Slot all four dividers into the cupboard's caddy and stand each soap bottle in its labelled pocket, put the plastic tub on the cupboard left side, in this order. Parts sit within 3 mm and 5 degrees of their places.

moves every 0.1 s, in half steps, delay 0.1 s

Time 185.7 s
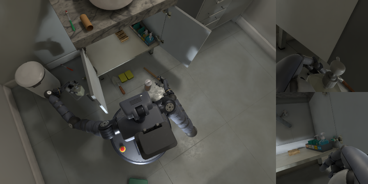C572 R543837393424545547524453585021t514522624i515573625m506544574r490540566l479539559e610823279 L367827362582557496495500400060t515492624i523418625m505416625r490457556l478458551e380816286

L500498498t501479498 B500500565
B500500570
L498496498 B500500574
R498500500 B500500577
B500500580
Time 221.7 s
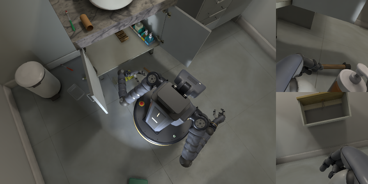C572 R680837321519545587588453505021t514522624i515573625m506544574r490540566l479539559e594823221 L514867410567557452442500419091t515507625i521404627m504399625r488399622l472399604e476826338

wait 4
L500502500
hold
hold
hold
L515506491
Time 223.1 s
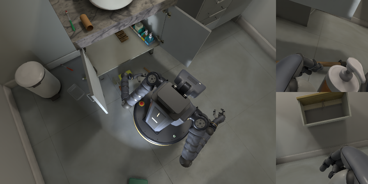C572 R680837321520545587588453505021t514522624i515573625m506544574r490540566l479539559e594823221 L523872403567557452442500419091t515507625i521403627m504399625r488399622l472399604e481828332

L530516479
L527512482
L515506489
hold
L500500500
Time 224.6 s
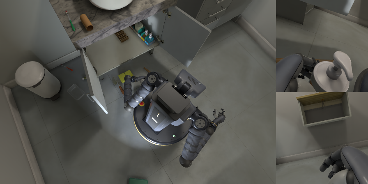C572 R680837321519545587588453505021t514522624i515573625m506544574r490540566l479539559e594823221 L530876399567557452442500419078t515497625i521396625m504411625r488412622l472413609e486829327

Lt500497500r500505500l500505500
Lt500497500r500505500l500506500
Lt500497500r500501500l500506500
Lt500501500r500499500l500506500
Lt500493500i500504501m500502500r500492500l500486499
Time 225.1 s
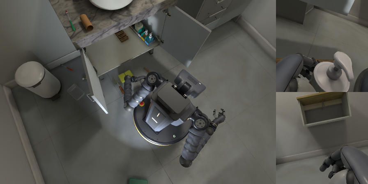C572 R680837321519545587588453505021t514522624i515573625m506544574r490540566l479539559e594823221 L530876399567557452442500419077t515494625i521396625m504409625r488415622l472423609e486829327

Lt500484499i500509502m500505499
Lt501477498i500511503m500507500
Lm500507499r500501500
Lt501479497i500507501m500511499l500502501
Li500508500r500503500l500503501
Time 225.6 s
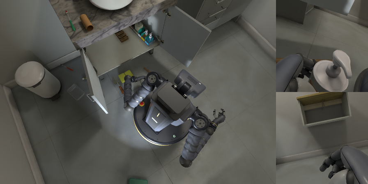C572 R680837321519545587588453505021t514522624i515573625m506544574r490540566l479539559e594823221 L530876399567557452442500419065t515487625i521406627m504410625r488410622l472407608e486829327

Lt501480497m500513499l500503501
L500496500r500503500l500502501
L500482500
L502464502
L509442509
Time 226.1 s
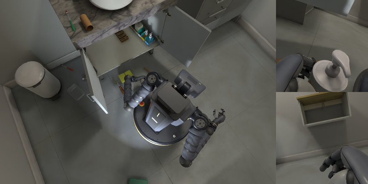C572 R680836321520545587588453505021t514522624i515573625m506544574r490540566l479539559e594823221 L530873399567557453442500419062t515486624i521408627m503410625r488412622l472411609e485828327

L518424519
L531420532500496500500
L542422543500492500500
L550426550500488498500
L553432552500486498500
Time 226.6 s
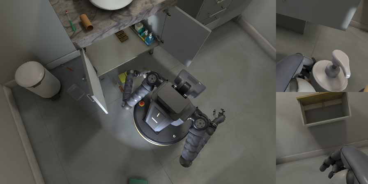C572 R680836321520545587588453505021t514522624i515573625m506544574r490540566l479539559e594823221 L538854407568558455445500416062t515486624i521408627m503410625r488412622l472411609e481826330

L555436554500482500500
L555438556500480500500
L553438558500478498500
L545440562500474498500
L530440570502472498500
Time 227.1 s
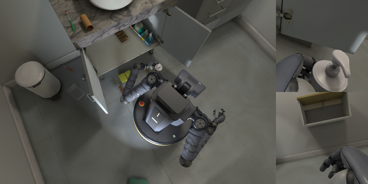C572 R680836321520545587588453505021t514522624i515573625m506544574r490540566l479539559e594823221 L553837422575557468461500408062t515486624i521408627m503410625r488412622l472411609e477830343

L512442575502470500500
L495446579500468500500
L479448580500466498500
L463454579500466498500
L454460576500466500500
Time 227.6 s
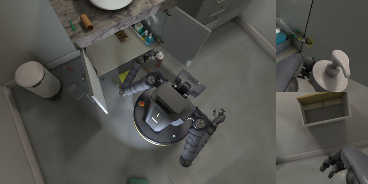C572 R680836321520545587588453505021t514522624i515573625m506544574r490540566l479539559e594823221 L552822444581557491489500401062t515486624i521408627m503410626r488412622l472411609e474832361

L450466570500466500500
L449470562500468500500
L454476550500474500500
L467484535502480500500
L481492518
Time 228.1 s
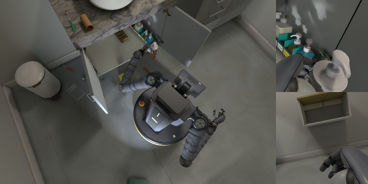C572 R680836321520545587588453505021t514522624i515573625m506544574r490540566l479539559e594823221 L539815463581557515518500402062t515486624i521408627m503410626r488412622l472411609e472831371

hold
L500496500500500500500
hold
hold
hold
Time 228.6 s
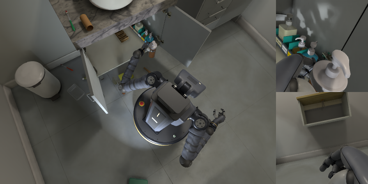C572 R680836321519545587588453505021t514522624i515573625m506544574r490540566l479539559e594823221 L538814464580557516520500402062t515486624i521408627m503410626r488412622l472411609e472831371

hold
hold
hold
Lt503481497m502514498r499502500
hold
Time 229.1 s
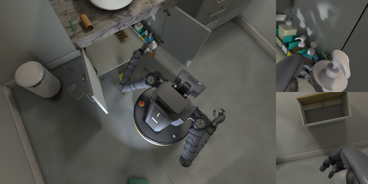C572 R680836321520545587588453505021t514522624i515573625m506544574r490540566l479539559e594823221 L538814464580557516519500402062t515486624i521408627m503410626r488412622l472411609e472831371

hold
L487486509500498500500
L470474523500496500500
L451464540500494500500
L438456553500490500500
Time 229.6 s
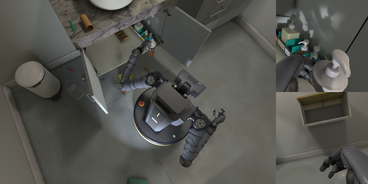C572 R680837321520545587588453505021t514522624i515573625m506544574r490540566l479539559e594823221 L534811467580557517521500402062t516486624i521408627m504410625r487413622l472411609e472830373

L433452560502484500500
L431454564502482500500t501481497i499504500r501502500
L431458566500480500500
L433460568500478500500
L434462570500478500500
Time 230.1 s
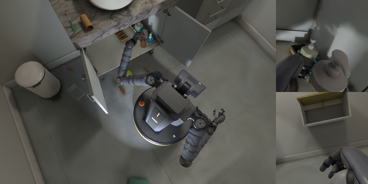C572 R680836321520545587588453505021t514522624i515573625m506544574r490540566l479539559e594823221 L515800485577557529536500407062t515486624i520408627m504410625r487413622l472411609e468823385

L434466572500478502500e492464543
L436470574502476502500e494464543
L438474575502476500500e498466544
L438476579500478500500e502464548
L441478581500480500500e502458548
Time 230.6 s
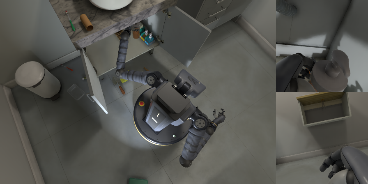C572 R680836321520545587588453505021t514522624i515573625m506544574r490540566l479539559e594823221 L496791508568557546556499417062t515486624i520408626m504410625r487413622l472411609e467812401

L447480585502482502500
L453480588502486502500
L464480595500488500500
L478486598500492500500
L504492598
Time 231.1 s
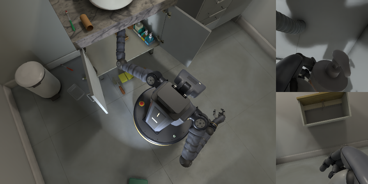C572 R680836321520545587588453505021t514522624i515573625m506544574r490540566l479539559e594823221 L485788531563557553565499424062t515486624i520408626m504410625r487413622l472411609e470801414

L526500594502502502500
L535510581502506502500
L534520567500506500500
L526526550500506500500
L515530531
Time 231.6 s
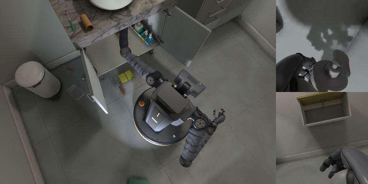C572 R680836321520545587588453505021t514522624i515573625m506544574r490540566l479539559e594823221 L492791553565557550561499421062t515486624i520408626m504410625r487413622l472411609e479781429

L505526514
L500514504
L500498500502500500500
hold
hold
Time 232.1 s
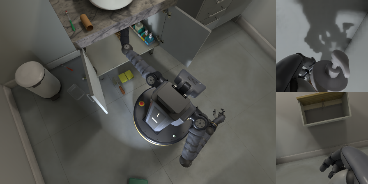C572 R680836321520545587588453505021t514522624i515573625m506544574r490540566l479539559e594823221 L493796556565557550561500420062t515486624i520408626m504410625r487413622l472411609e482776432

L504496500
L504498500
L506498496
L507498491500500502500
L507498489
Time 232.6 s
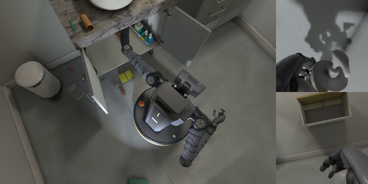C572 R680836321520545587588453505021t514522624i515573625m506544574r490540566l479539559e594823221 L494796555565557550561500420062t515486624i520408626m504410625r487413622l472411609e481776432

L507500489502500502500
L503508494t500481497i501504501m500514498
L500516498
L500522498
L500528498
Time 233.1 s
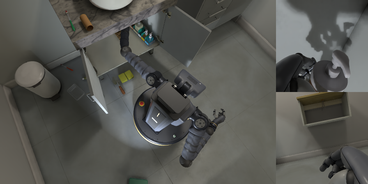C572 R680836321520545587588453505021t514522624i515573625m506544574r490540566l479539559e594823221 L495799554565558550561501421062t514486624i521408627m504410625r487413622l472411609e479780430

L500538500
L500544500
L500544500
L500540500
L500530500
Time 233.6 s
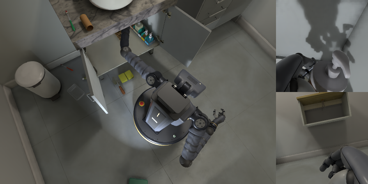C572 R680836321520545587588453505021t514522624i515573625m506544574r490540566l479539559e594823221 L495812554565558550561501420062t514486624i521408627m503410625r487413622l472411609e479781430

L498518500t502481497
hold
hold
hold
hold
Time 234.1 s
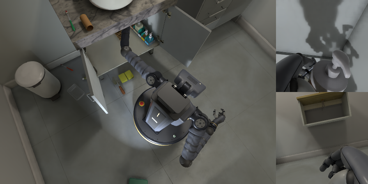C572 R680836321520545587588453505021t514522624i515573625m506544574r490540566l479539559e594823221 L495815554565558550561501420062t514486624i521408627m503410625r487413622l472411609e480780430

hold
L500494500
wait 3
L502496500
L502498500
L502502500t503481497i500504500
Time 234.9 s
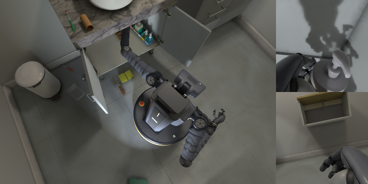C572 R680836321520545587588453505021t514522624i515573625m506544574r490540566l479539559e594823221 L495815554565558550561501420062t514486624i521408627m503410625r487413622l472411609e480780431

L500504500t502486498i500503500m501510499
L500502500t500495500i500501500m500503500r500501500
Lt499501500i500499500m500499500r500499500l500499500
Lt499502500i500498501m500498500r500497500l500498499
Lt500502500i500496501m500497500r500496500l500497499
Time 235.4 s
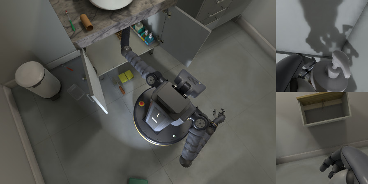C572 R680836321520545587588453505021t514522624i515573625m506544574r490540566l479539559e594823221 L495816554565557550561501420067t514489625i520406627m503409626r487412622l472410609e480780431

Lt500503500i500497500m500496500r500495500l500496498
Lt501511500i500494499r500496500l500497499
Lt501511500i501492498m501500500l500498499
Lt501507500i501491498l500497499
Lt500501500i500496499
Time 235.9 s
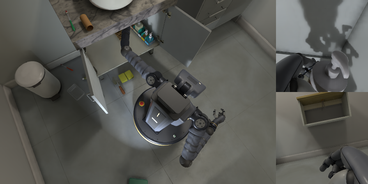C572 R680837321519545587588453505021t514522624i515573625m506544574r490540566l479539559e594823221 L495816554565557550561501420084t515500625i521397625m504406626r487406622l472407608e480780431

Li500502501
Li500505501
Li500505501l500499500
Li500505500
Li500502499
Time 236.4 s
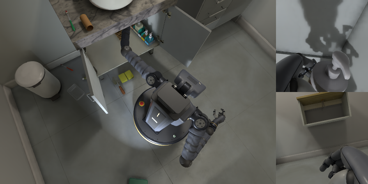C572 R680837321520545587588453505021t514522624i515573625m506544574r490540566l479539559e594823221 L495816554565558550561501420081t515500625i521404627m504406626r487406622l473406607e480780431

Li500499497
L500502500i500497496
Li501496495
Li500498499
Li500503502
